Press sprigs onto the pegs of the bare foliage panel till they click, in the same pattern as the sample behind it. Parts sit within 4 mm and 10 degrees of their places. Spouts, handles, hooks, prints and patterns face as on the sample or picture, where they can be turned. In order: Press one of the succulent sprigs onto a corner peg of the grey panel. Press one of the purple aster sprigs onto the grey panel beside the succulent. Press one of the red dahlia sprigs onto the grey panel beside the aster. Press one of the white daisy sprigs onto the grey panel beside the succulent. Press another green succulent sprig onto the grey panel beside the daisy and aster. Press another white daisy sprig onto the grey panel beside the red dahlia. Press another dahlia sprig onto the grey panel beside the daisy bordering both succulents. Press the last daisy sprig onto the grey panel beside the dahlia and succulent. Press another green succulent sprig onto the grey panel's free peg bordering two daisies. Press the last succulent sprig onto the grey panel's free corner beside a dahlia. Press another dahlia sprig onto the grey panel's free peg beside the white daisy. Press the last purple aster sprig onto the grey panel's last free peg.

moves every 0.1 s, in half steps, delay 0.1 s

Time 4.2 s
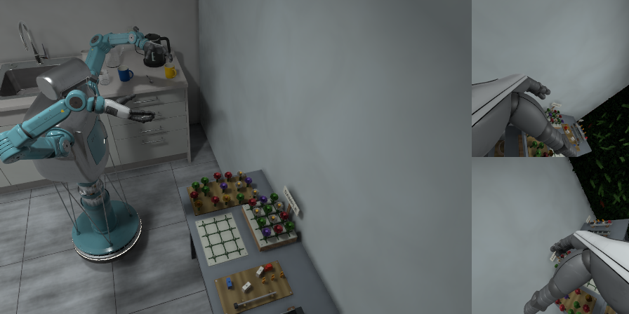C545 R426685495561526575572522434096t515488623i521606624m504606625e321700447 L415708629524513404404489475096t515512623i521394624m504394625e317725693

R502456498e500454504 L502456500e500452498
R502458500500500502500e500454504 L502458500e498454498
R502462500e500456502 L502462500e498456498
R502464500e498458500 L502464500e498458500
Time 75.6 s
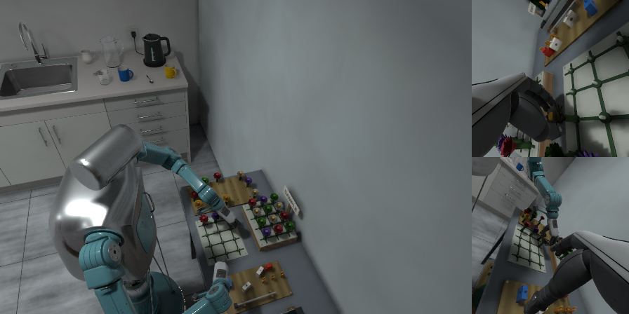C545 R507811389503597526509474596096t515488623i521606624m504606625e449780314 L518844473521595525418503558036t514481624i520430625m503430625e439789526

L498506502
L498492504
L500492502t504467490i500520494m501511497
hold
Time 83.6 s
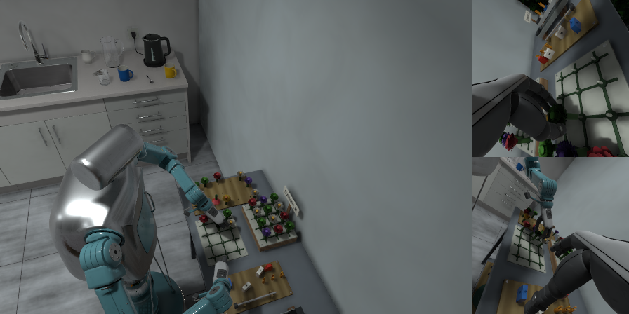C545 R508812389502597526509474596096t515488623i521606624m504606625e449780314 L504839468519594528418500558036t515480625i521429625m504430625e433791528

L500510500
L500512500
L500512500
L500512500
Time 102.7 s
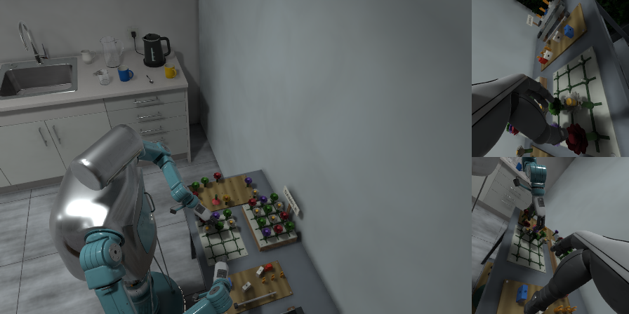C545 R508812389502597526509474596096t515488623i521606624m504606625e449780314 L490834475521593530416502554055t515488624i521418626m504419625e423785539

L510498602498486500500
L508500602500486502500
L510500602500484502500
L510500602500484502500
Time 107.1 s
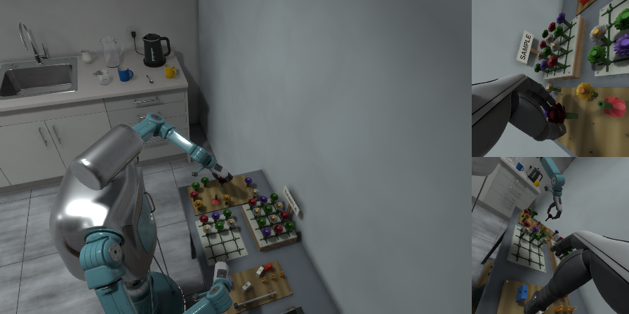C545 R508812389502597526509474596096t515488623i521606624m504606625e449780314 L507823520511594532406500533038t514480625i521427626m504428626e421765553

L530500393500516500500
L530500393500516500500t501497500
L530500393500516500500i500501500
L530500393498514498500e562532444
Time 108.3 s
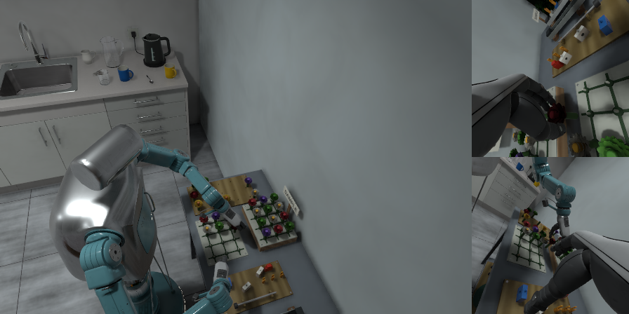C545 R508812389502597526509474596096t515488623i521606624m504606625e449780314 L524834459519594528418499557036t515480624i521427625m504429625e450787517

L500524498
L500508500
L500500500500500500500
hold
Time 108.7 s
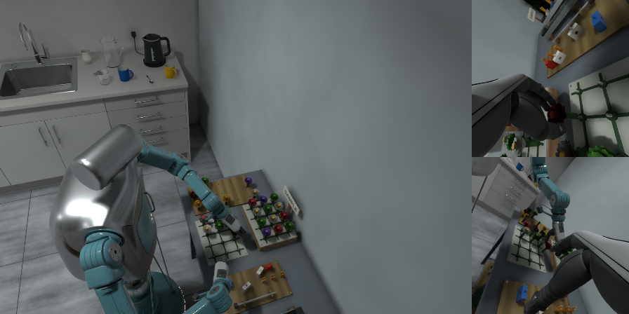C545 R508812389502597526509474596096t515488623i521606624m504606625e449780314 L524838459520594527418500558036t515479624i521427625m504429625e449788516

hold
L500502500504500498500
L500506500506500498500
L500508500
L500510502
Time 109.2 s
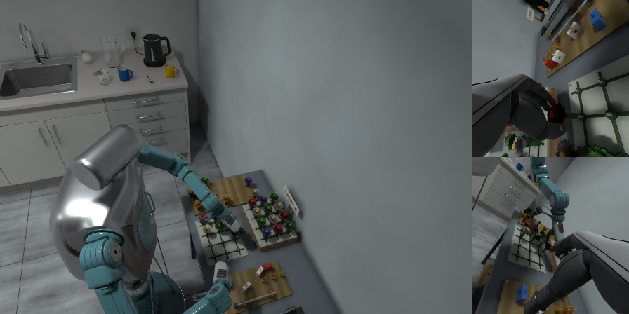C545 R508812389502597526509474596096t515488623i521606624m504606625e449780314 L524839459520593529418500558036t515479624i521427625m504429625e449788515

L498512502
L498512500
L500512500
L500512500
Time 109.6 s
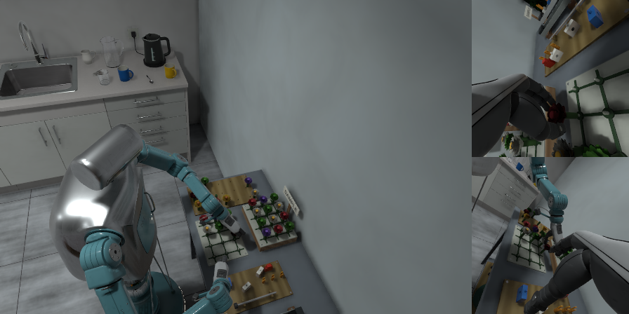C545 R508812389502597526509474596096t515488623i521606624m504606625e449780314 L524841459520593529418500558036t515479624i521427625m504429625e448789515

L500510500
L500506500
hold
hold
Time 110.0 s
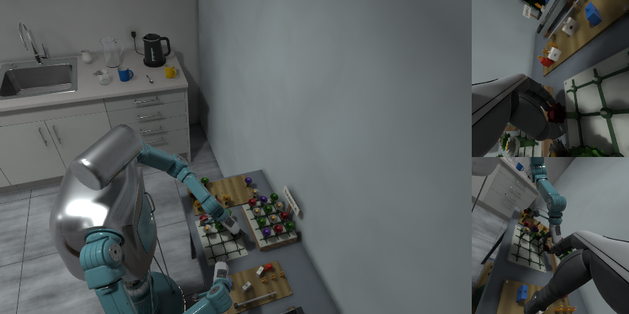C545 R508812389502597526509474596096t515488623i521606624m504606625e449780314 L524843459520593530418500558037t515480625i521427625m504429625e448790514

L500502498
Lt499489498i500507499m500503499
L500504498t501478495i500514497m500507498
L500506500t502467490i499521495m500511497
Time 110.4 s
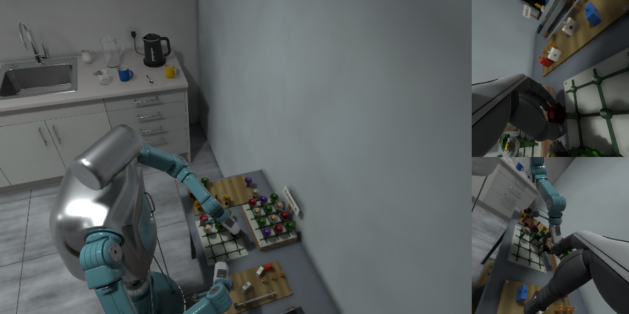C545 R508812389502597526509474596096t515488623i521606624m504606625e449780314 L524843459520593530418500558037t514480624i521427625m504429625e448790514

L500510500t504466489i499522494m500512496
L500514500
L498518502
L498522502
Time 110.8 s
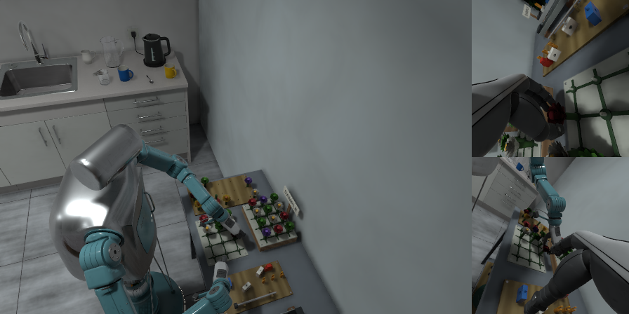C545 R508812389503597526509474596096t515488623i521606624m504606625e449780314 L524844459521593529418500558035t512479624i521428625m503430625e448790514

Lt506467489
L498518502
L498506502e504496504
L498494502e506492508
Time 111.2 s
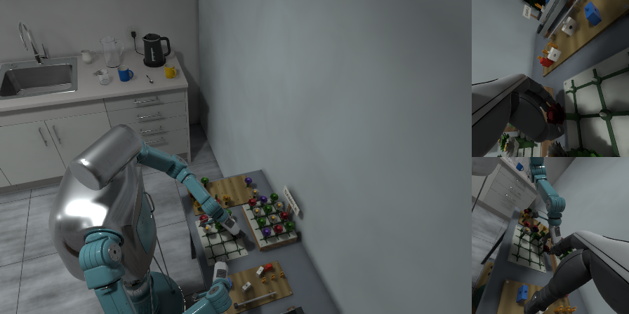C545 R508812389502597526509474596096t515488623i521606624m504606625e449780314 L524844459521593529418500558035t512479624i521428625m503430625e448790514

L498492502
hold
hold
L500494498
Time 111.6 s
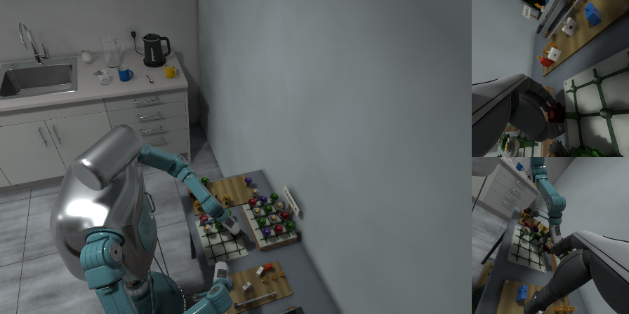C545 R508812389502597526509474596096t515488623i521606624m504606625e449780314 L524843459521593529419500558035t514479624i521427625m503430624e449789515

hold
Lt503468489i499523493m501510497
Lt502475493i500517495m501507498
L498496498t500491499i500506499m500502500
L498498498t500501500i500499500m500499500
Lt500501500i499499500m500499500
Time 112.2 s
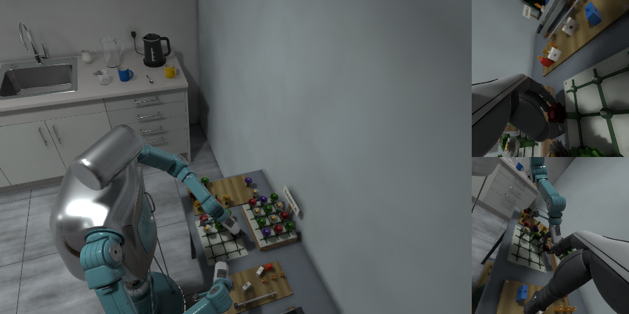C545 R508812389502597526509474596096t515488623i521606624m504606625e449780314 L524843459521593530418500558037t514480624i521426626m503430625e449789515

L500498498t500502500i500498500m500498500
Lt500502500i500498500m500498500
L500494500t501506500i500495500m500494500
L502476504t501508500i500493500m501491500
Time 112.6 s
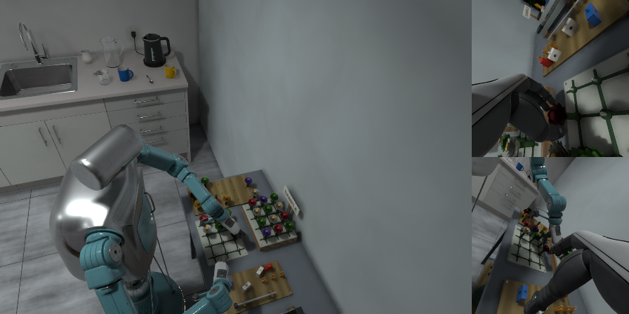C545 R508812389502597526509474596096t515488623i521606624m504606625e449780314 L524842458520593529419499558043t513483624i521423626m503427625e449789515

L506456512t501506500i500495500
L513440530500498500500t501503500
L520436553500496500500t501500500
L529446573500492500500
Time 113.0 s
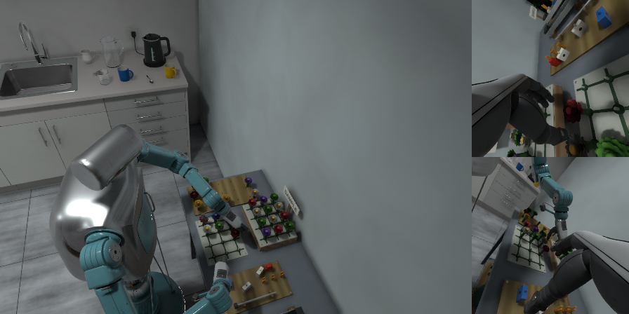C545 R508812389502597526509474596096t515488623i521606624m504606625e449780314 L526831465520593530418500557055t515489624i521419626m504419625e450784520

L535464585500490500500
L539478591500488500500
L541488594500488500500
L541494596500488500500
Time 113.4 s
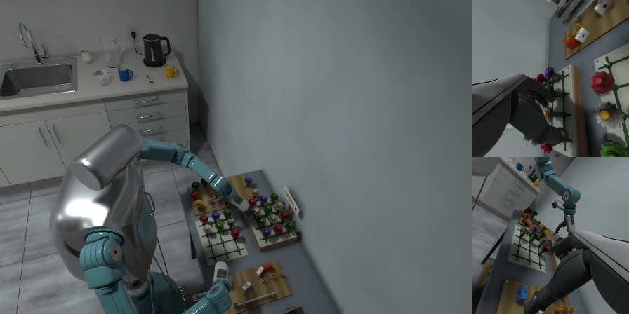C545 R508812389502597526509474596096t515488623i521606624m504606625e449780314 L534825484518593531413500550054t515488624i521419626m504419625e449779528

L539498595500488500500e499474524
L539502595500488498500
L541504594500488498500
L539510593500488500500
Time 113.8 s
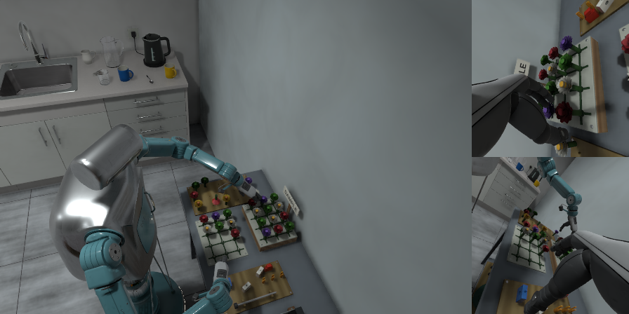C545 R508812389502597526509474596096t515488623i521606624m504606625e449780314 L543826505515593532409500542054t515488624i521419626m504419625e450774532

L539514591500490500500
L531526579500492500500
L526534563500494498500
L517536539
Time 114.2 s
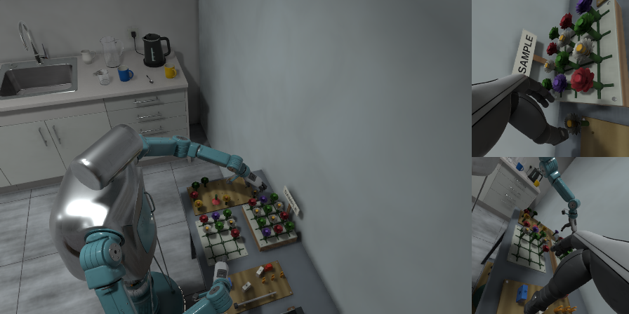C545 R508812389502597526509474596096t515488623i521606624m504606625e449780314 L550831522513594533407500536054t515488624i521419626m504419625e452772530

L507530516
L502518506502500500500
hold
hold
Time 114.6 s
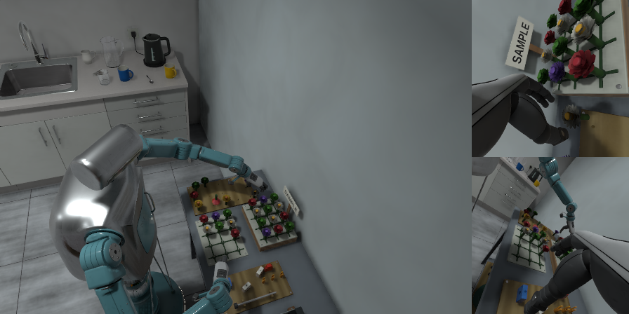C545 R508812389502597526509474596096t515488623i521606624m504606625e449780314 L551835525513593534407500536054t515488624i521419626m504419625e453773528

L500500498
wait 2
L500514500
L500526500498500502500
L500536500
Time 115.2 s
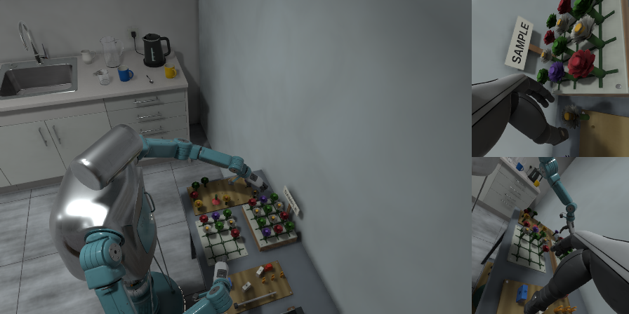C545 R508812389502597526509474596096t515488623i521606624m504606625e449780314 L551837524513593533407500536054t515488624i521419626m504419625e454774527

L500536500t500497500i500503500m500502500
L500530498t500495500i500505500m500504500
L500518500t500495500i500505500m500504500
L500508500t500495500i500505500m500504500
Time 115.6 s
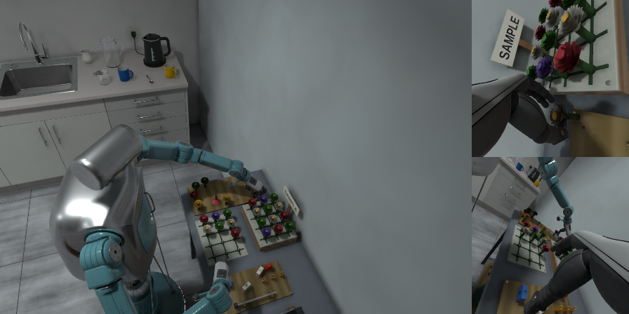C545 R508812389502597526509474596096t515488623i521606624m504606625e449780314 L551843524512594533407500536048t515485624i521422626m504421625e455776524

Lt500496500i500505500m500504500
Lt500496500i500506500m500504501
Lt500501500i500501500m500504501
Lm500505500
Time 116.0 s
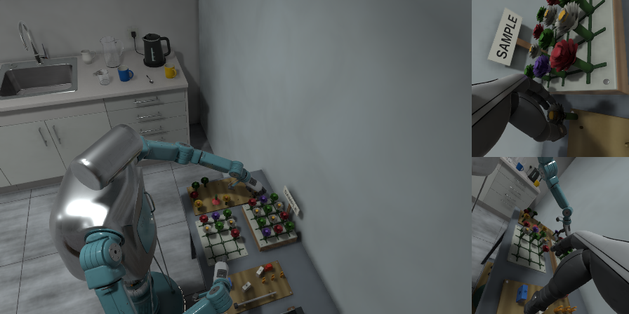C545 R508812389502597526509474596096t515488623i521606624m504606625e449780314 L551844524512594533407500536041t515482625i521426626m504426625e455776523

Lm500506500
Lm500503500
Lt500494499i500504499m500500499
L500498500
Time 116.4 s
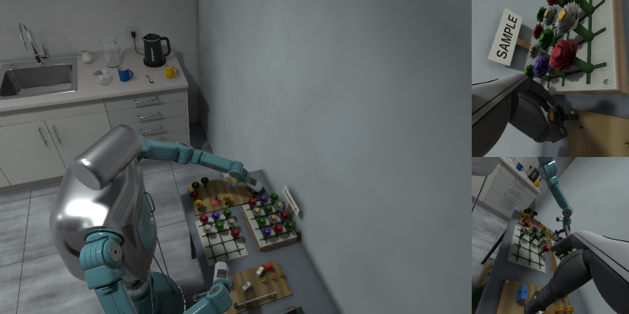C545 R508812389502597526509474596096t515488623i521606624m504606625e449780314 L551844524512594533407500536041t515484625i521426626m504430626e455776524

L500492500502500498500m500500499
L500482500t500496500i500502500m500502500
L498466498500500500500t500497500
L496450492
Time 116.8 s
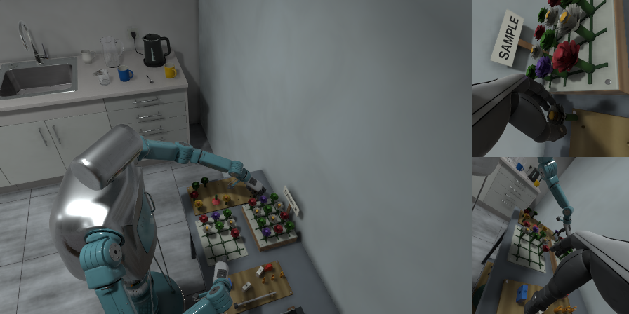C545 R508812389502597526509474596096t515488623i521606624m504606625e449780314 L551841524513593534407500536038t515482624i521428625m504429625e454775526

L485436473
L472430451500504500500t500498500e479484539
L460442432500506500500i500501500m500501500
L453458420500508502500
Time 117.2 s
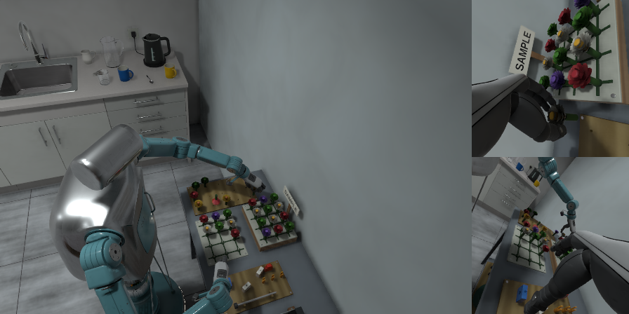C545 R508812389502597526509474596096t515488623i521606624m504606625e449780314 L547828517514593533407500537038t515482624i521428625m504429625e449773533

L447476410500510502500
L445490406500510500500t500497500i500502500m500502500
L447498406498510500500
L447500408498512502500
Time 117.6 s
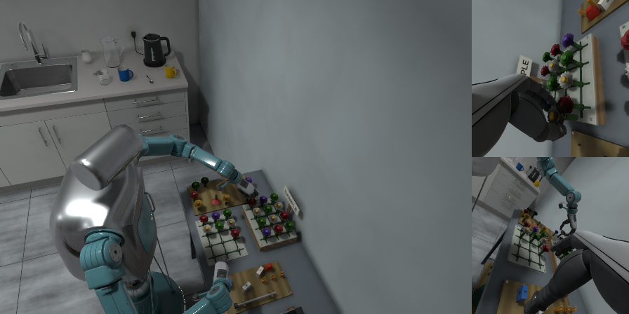C545 R508812389502597526509474596096t515488623i521606624m504606625e449780314 L535823498516593533410500543038t515482624i521428625m504429626e446776534

L445500408500512502500m500501499
L447500408500510500500
L447504408500510500500
L447510408500510500500e507522468
